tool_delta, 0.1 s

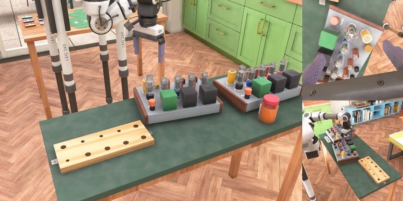R -15 466 1048, 0 100 0, -77 0 64, 110. Base. Camera 729, -1 54 84, 100 1 0

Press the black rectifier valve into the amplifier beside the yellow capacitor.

done
